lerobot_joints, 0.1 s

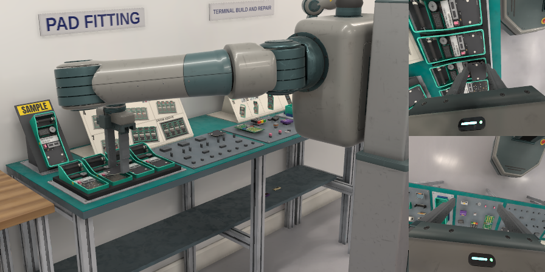R joints -20 120 18 126 -70 70 -138, 438 -414 214, 0 0 -100, 0 100 0, 128. L joints 86 59 -95 109 -95 82 -40, 559 352 52, 0 0 -100, -100 2 0, 53. Torso joints 619. Base. Camera -617 1140 572, 69 -66 -30, -70 -72 -1
{"right_j1.pos": -20.4, "right_j2.pos": 119.6, "right_j3.pos": 18.1, "right_j4.pos": 125.8, "right_j5.pos": -69.5, "right_j6.pos": 70.4, "right_j7.pos": -137.8, "right_grip.pos": 100, "left_j1.pos": 86.1, "left_j2.pos": 58.7, "left_j3.pos": -95.4, "left_j4.pos": 108.9, "left_j5.pos": -94.9, "left_j6.pos": 82.4, "left_j7.pos": -40.4, "left_grip.pos": 42, "t1.pos": 619.1, "forward.pos": 0.0, "left.pos": 0.0, "turn_left.pos": 0.0}

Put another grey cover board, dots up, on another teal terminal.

{"right_j1.pos": -20.4, "right_j2.pos": 119.6, "right_j3.pos": 18.1, "right_j4.pos": 125.8, "right_j5.pos": -69.5, "right_j6.pos": 70.4, "right_j7.pos": -137.8, "right_grip.pos": 100, "left_j1.pos": 85.2, "left_j2.pos": 58.5, "left_j3.pos": -95.7, "left_j4.pos": 108.9, "left_j5.pos": -95.6, "left_j6.pos": 81.6, "left_j7.pos": -40.1, "left_grip.pos": 39, "t1.pos": 619.1, "forward.pos": 0.1, "left.pos": 0.0, "turn_left.pos": 0.0}
